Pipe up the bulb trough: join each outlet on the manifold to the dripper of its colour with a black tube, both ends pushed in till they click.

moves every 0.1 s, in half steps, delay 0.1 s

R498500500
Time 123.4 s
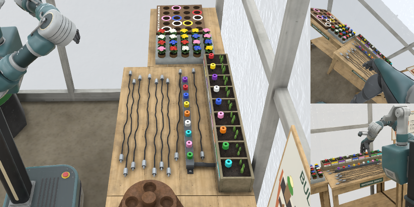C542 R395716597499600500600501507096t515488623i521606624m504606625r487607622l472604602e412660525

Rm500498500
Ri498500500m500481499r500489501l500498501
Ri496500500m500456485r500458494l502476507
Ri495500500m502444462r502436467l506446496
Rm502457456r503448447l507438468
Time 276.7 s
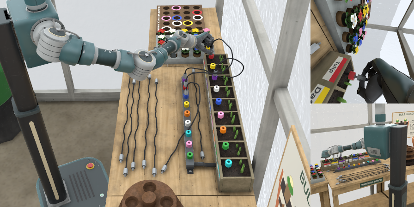C542 R563765636582554483520500598003t517534607i519558608m507546563r490543556l478542550e477719552

R490506500508500539500
R488506501506498533500t503516491i503484491
R490508500504498526500
R492512500
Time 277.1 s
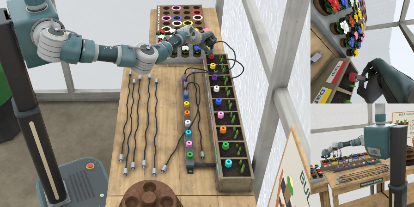C542 R562765636568572486521500598003t517533607i519558608m507546563r490543556l478542550e480712553

R490516500499500506500
R487520499
R487522499
R489518498
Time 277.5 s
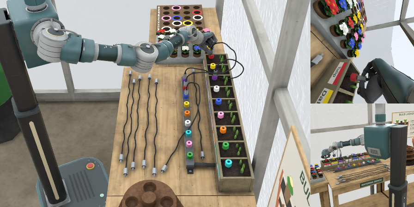C542 R562767636564576487521500598003t516534607i518558609m507546563r490543555l478542550e480711554

hold
hold
R489522498500500502500
R489526497502500501500
R489530497502500501500
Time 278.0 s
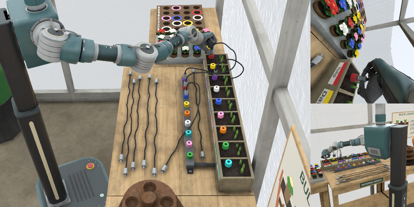C542 R562767636564576488521499598003t516534607i518558609m507546563r490543555l478542550e479711554

R491528496502500501500
R491532496502500501500
R491536496502500501500
R491540496502500501500
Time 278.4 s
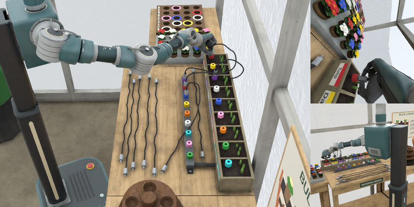C542 R561768636565576490520495598003t516534606i518558609m507546562r490544555l478542550e479713553

R491538498502500501500
hold
hold
R494516499
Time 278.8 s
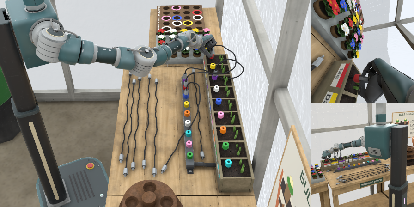C542 R561769636565576492520493598004t515534606i518559609m507546562r490544555l478542550e479714552

R498502500
R498496500
R498492500
R496492501
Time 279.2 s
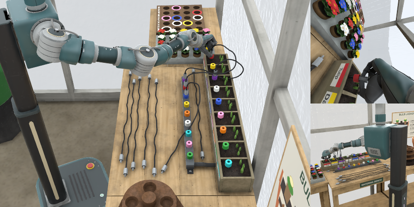C542 R561769636564576491521494598004t516533607i518558609m507546563r490544555l478542550e479714552

hold
R494492501
Ri504483489
hold
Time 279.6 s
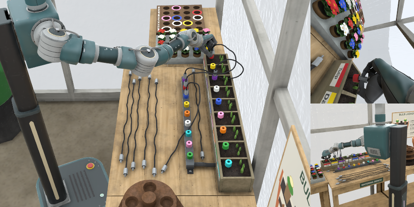C542 R562769636564576491520494598004t517533607i518558609m507546563r490544556l478542550e479714552

R494492501
hold
hold
Rt502516491i503485490m500499501r499499501l500499501
Rt501507495i502495494m500499505r500498503l501498503
